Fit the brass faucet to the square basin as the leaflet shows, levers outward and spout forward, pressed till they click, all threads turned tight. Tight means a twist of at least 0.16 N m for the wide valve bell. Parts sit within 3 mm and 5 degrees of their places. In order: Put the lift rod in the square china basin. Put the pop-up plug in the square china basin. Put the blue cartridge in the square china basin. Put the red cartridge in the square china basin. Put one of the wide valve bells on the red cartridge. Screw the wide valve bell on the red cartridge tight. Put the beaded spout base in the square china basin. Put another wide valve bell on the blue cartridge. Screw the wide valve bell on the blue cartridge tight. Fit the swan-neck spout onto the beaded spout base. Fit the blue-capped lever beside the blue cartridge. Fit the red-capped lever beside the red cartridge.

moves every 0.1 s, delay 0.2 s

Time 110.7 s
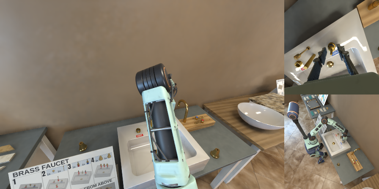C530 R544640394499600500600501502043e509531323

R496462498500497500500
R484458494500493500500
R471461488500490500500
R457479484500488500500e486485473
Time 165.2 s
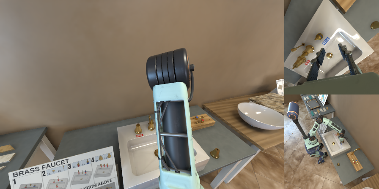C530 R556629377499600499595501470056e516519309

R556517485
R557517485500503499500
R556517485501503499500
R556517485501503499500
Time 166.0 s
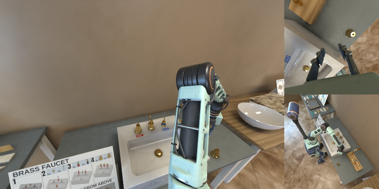C530 R606645362499600499593500462056e541530321

R549526487501501499500e534526509
R542530489501501499500
R527528493501501499500
R513523497
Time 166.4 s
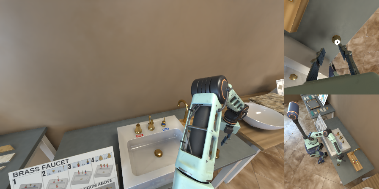C530 R631657355499600499592501460056e561544326

R503512500
R500503500
hold
hold
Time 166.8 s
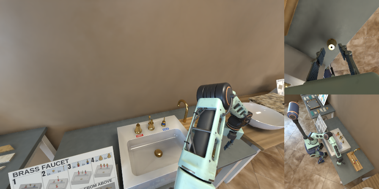C530 R634664354499600500591500459056e564548326

R499507499
R498514497
R498520497
R499520499
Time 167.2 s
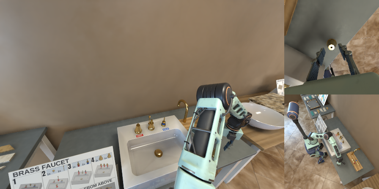C530 R634666354500600500591500459056e565548327

R499518499
R500513499
R500507500
R500503501
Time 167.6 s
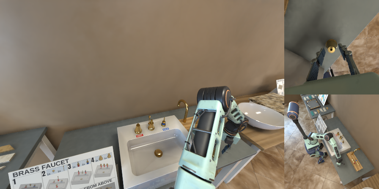C530 R634674353500600500591500459056e567552328

hold
R500501500
R500500500500500500460
R500500500500500500460
R500500500500500500460
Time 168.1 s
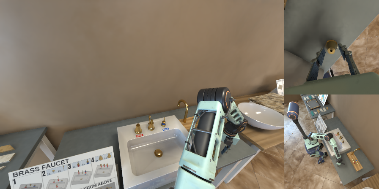C530 R634675353500600500591500459056e567553328

R500500500500500500460
R500500500500500500465
hold
hold
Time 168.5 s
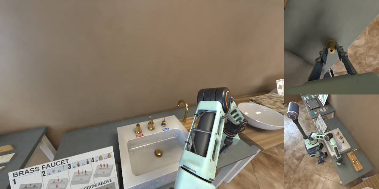C530 R634675353500600500591500459035e567553328

hold
R500490500500498500500
R500477500500495500500
R498459500500488500500
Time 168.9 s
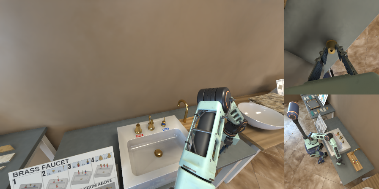C530 R634675353500600500591500459035e567553328

R494446500500480500500e485469486
R485441502500474500500e479464482
R474445504500470500500e476464479
R462454506500466500500e472465478
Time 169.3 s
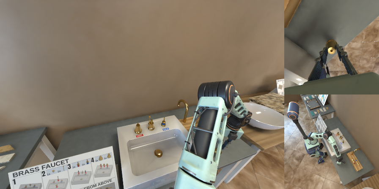C530 R631656353500600500598500482035e560539322

R453461508500462500500
R446471509500460500500
R445481509499460500500
R444486509499459501500
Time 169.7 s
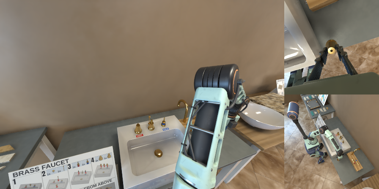C530 R617638356501600500596499528035e550527314

R446488508500460501500
R447488508500460501500
R448488508500461500500
R447488509500459501500
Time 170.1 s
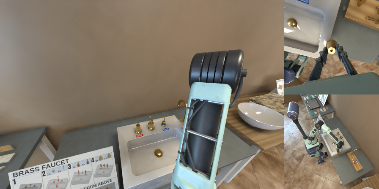C530 R592632360501600500562500579035e540518304

R449488508500460501500
R450489507500460501500
R449489508500461500500
R447488508500460500500
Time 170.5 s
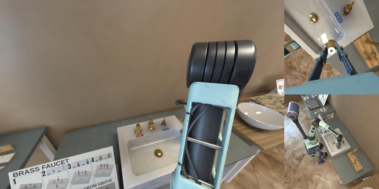C530 R570627364501600500504500600035e533513296

R447488508500460501500
R447488508500460501500
R444487509500460501500
R442487509500462500500
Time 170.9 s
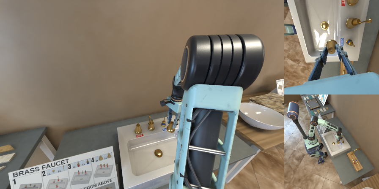C530 R547622368501600500446501584035e529511292

R439486510500461501500
R440487509500464501500
R442487509500467501500
R442487509500471501500
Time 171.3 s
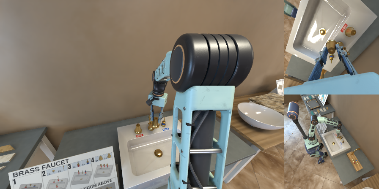C530 R521616373501600500407501538035e525511292

R447488508501476501500
R458491506501483501500e487505509
R472493504500490501500
R486496502500495501500
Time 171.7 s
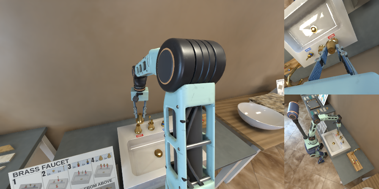C530 R496611377501600500400501493035e520513297

hold
R500499500
hold
hold
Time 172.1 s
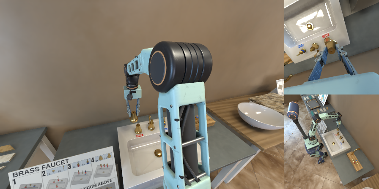C530 R488609378500600500401500484035e517514299

B500497500
B500493500
B500488500
B500483500
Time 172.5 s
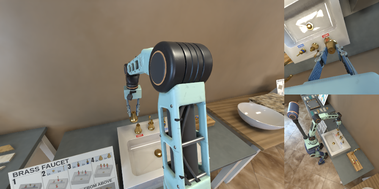C530 R488609378500600500401500484035e517514299

B500479501
B500475501
B500472501
B500468500
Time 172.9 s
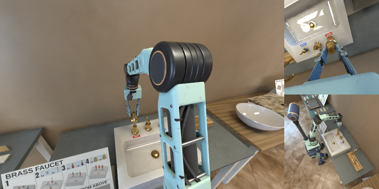C530 R488609378500600500401500484035e517514299

B500467500
B500466501
B500464501
B500464501
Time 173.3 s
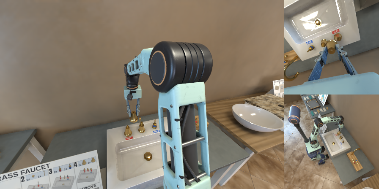C530 R488609378500600500401500484035e519514299

B500463501
B500464501
B500467501
B500470501
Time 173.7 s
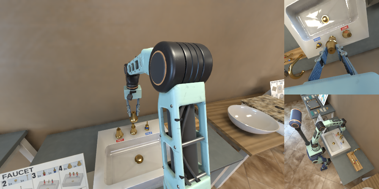C530 R488609378500600500401500484035e517514299

B500472500
B500475500
B500479501
B500484501
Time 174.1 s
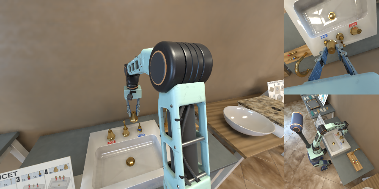C530 R488609378500600500401500484035e518514299

B500488500
B500493500
hold
hold
